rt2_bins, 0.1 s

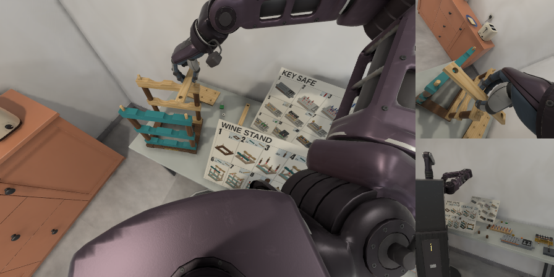R 464 -40 356, 11 -5 -99, 44 90 0, 19, tips 13 24 104, 20 56 105, 6 56 105, -8 35 47, -18 34 43. Base. Camera 113 -16 642, 44 -10 -89, -23 -97 0

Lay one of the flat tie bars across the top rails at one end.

0 126 128 125 128 128 131 240 128 128 128 128 128 128 128 128 128 128 128 128 128 128 128 128 128 128
